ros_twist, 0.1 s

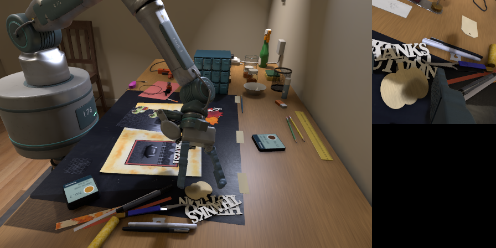R 612 -379 784, -3 -79 -61, -99 -4 10, 80. Camera 673 -793 1196, -12 85 -51, 99 14 0

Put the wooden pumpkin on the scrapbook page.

twist: {linear: {x: 0.002, y: 0.005, z: -0.031}, angular: {x: 0.01, y: 0.00, z: -0.03}}
gripper: {position: 0.076}
